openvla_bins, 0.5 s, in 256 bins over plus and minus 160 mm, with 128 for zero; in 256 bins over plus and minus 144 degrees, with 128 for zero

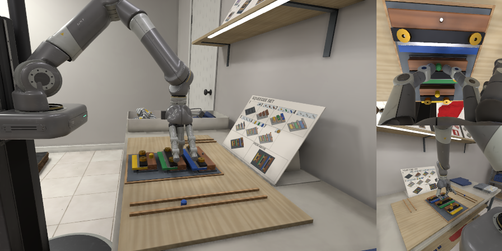R -39 94 777, -2 98 19, 25 19 -95, 15, tips 0 -21 176, 30 124 157, 0 18 178, -30 123 158. Base. Camera 341, 4 -97 -23

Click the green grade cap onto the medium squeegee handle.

128 128 128 128 128 128 0 128 129 127 128 123 133 128 126 127 128 122 132 128 128 128
